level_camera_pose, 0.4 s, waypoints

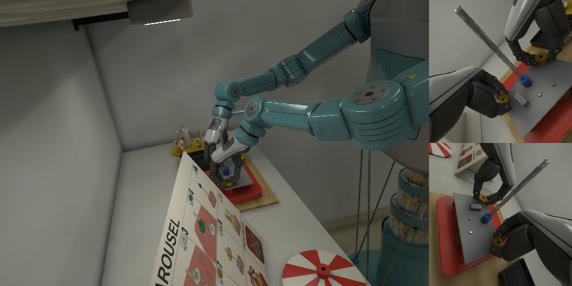R -43 460 813, 0 100 1, -63 1 -78, 17, tips 16 31 124, 24 63 125, 6 65 125. L -18 459 691, 1 100 1, 100 -1 4, 17, tips 15 -31 125, 24 -63 126, 6 -63 125. Base. Camera 1338, -6 44 90, 99 13 0
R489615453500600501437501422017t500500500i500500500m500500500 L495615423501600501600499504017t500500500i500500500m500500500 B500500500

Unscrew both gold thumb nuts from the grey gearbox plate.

R489615453500600500489500401003t500510497i499497499m500495498 L495614423499600500581500558002t503486496i499508498m500506498
